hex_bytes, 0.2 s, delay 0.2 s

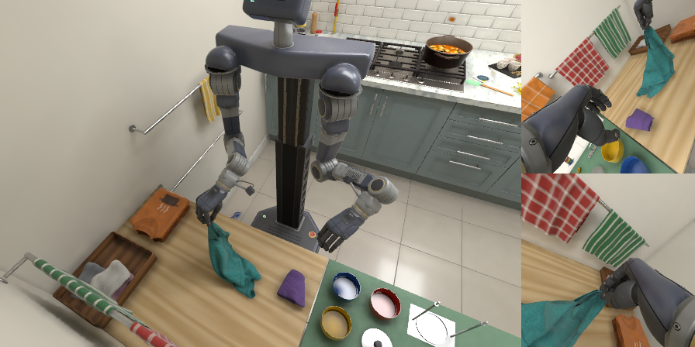R -235 815 496, -26 93 -26, -66 -37 -65, 0, tips 15 39 125, 23 50 126, 4 49 125, -13 47 122, -28 49 109. L 181 816 419, -23 97 -13, 84 26 47, 47, tips 15 -16 125, 21 -78 125, 4 -78 125, -13 -78 122, -28 -80 109. Base. Camera 1899, -4 75 66, 100 6 0

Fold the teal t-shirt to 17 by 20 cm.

7457F18BB8378137E6FFF800800800800800800800800800800800800800800800800800800800800800824800800800800800800800800800800800800800800800800800800
